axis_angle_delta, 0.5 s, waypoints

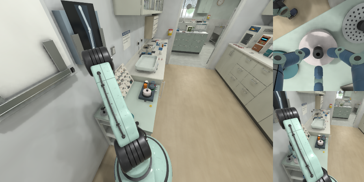R 193 -396 67, 0 1 -100, 31 -95 -1, 38, tips 0 -27 146, 23 14 146, -24 14 146. Base. Head -89 41. Camera -30 126 774, 1 -75 -66, -100 -2 0

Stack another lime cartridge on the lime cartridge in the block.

position: -0.1 0.1 -2.1; rotation: -0.78 -0.61 0.15 0.1; gripper: 2.8; thumb: 0.0 0.5 0.0; index: -0.4 -0.3 0.0; middle: 0.4 -0.3 0.0
base: 0.0 0.0 0.0
head: 0.1 0.0
